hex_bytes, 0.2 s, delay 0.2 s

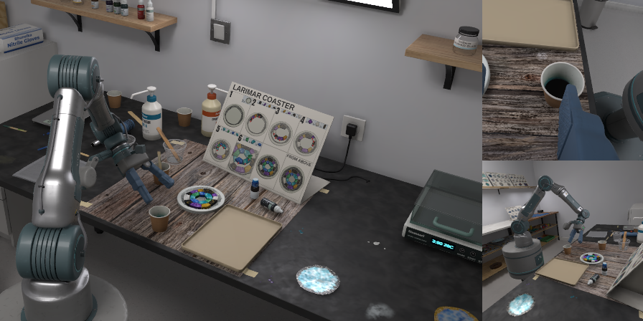R -218 947 1447, 57 65 -50, -69 4 -73, 77. Base. Camera 1034, 3 49 87, 100 -5 0

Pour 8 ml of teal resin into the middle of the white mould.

79785383C7FE88380524E800800800
